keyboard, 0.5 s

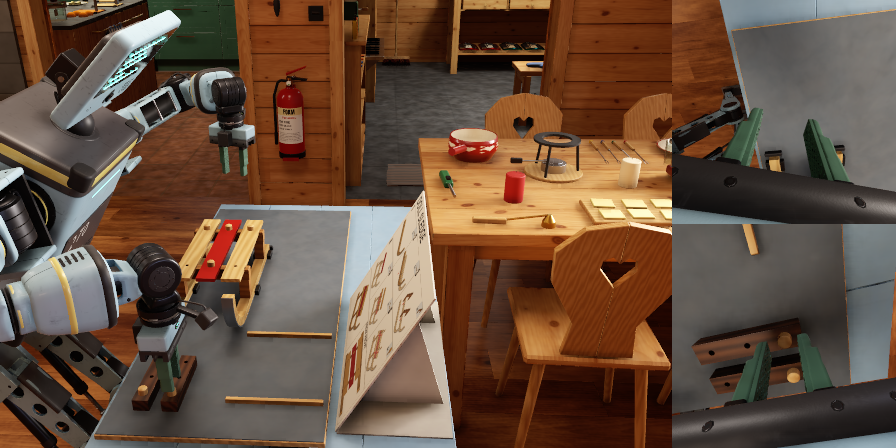R -290 708 914, 1 100 1, -6 1 -100, 28. L -276 609 1657, 0 100 -1, 92 0 -39, 44. Base. Camera 777, -1 42 91, 100 1 0

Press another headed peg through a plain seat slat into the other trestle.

R> a1 f16 j1
